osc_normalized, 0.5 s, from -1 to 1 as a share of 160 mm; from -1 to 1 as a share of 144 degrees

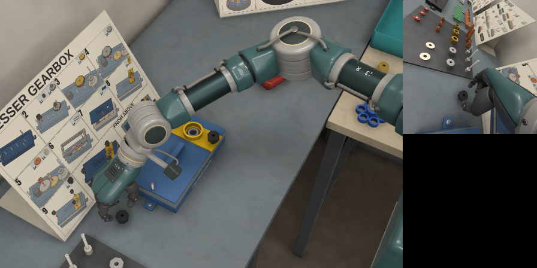R 598 86 47, -1 1 -100, 37 93 0, 23, tips 15 20 124, 15 73 125, 7 43 74, -10 40 66, -22 39 59. Base. Camera 171 486 1043, 30 -53 -79, -87 -50 0

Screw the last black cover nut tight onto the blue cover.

[-0.005, 0.003, -0.118, -0.001, -0.004, -0.003, 0.53, 0.000, 0.000, 0.000, 0.000, 0.000, 0.000, 0.000, 0.000, 0.000, 0.000, 0.000, 0.000, 0.000, 0.000, 0.000, 0.000, 0.000, 0.000]
